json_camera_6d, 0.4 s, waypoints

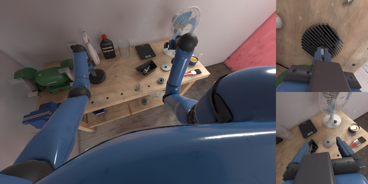R 230 -297 627, 6 -36 93, 100 7 -3, 94. L -371 -156 806, 0 48 88, 47 77 -43, 11. Camera 1585, 0 -48 -88
{"right": {"position": [0.230, -0.297, 0.627], "rotation": [0.054, -0.930, -0.363, 0.997, 0.071, -0.035], "gripper": 0.094}, "left": {"position": [-0.371, -0.156, 0.806], "rotation": [0.883, -0.411, 0.225, 0.469, 0.774, -0.425], "gripper": 0.011}}

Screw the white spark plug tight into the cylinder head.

{"right": {"position": [0.230, -0.297, 0.628], "rotation": [0.053, -0.930, -0.363, 0.997, 0.071, -0.035], "gripper": 0.094}, "left": {"position": [-0.371, -0.155, 0.808], "rotation": [0.907, -0.370, 0.203, 0.422, 0.795, -0.436], "gripper": 0.021}}
